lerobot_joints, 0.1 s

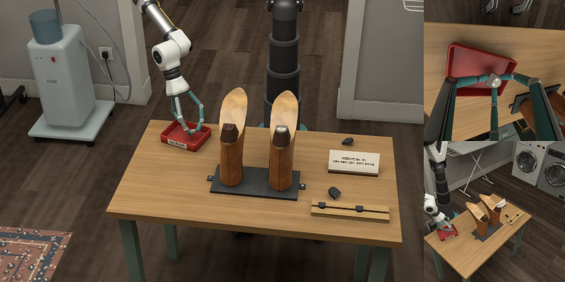R joints 36 71 -80 111 54 -35 -8, 463 -314 44, 27 30 -91, 49 78 40, 30, tips 0 -22 199, 19 11 199, -18 10 199. Torso joints 468. Base. Camera 2132 41 1244, -80 -13 -59, -14 99 -4
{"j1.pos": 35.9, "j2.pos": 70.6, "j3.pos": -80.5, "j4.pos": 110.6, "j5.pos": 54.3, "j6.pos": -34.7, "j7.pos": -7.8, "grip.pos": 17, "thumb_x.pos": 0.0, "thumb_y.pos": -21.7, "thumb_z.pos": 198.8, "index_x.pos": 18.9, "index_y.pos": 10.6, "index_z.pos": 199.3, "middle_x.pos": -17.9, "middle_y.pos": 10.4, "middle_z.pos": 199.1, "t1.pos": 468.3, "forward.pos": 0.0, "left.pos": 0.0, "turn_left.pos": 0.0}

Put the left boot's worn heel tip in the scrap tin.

{"j1.pos": 35.0, "j2.pos": 69.5, "j3.pos": -80.7, "j4.pos": 108.8, "j5.pos": 53.7, "j6.pos": -33.7, "j7.pos": -8.2, "grip.pos": 8, "thumb_x.pos": 0.0, "thumb_y.pos": -5.7, "thumb_z.pos": 193.8, "index_x.pos": -3.7, "index_y.pos": -2.4, "index_z.pos": 190.8, "middle_x.pos": 3.2, "middle_y.pos": -1.6, "middle_z.pos": 191.0, "t1.pos": 468.5, "forward.pos": 0.1, "left.pos": 0.0, "turn_left.pos": 0.0}
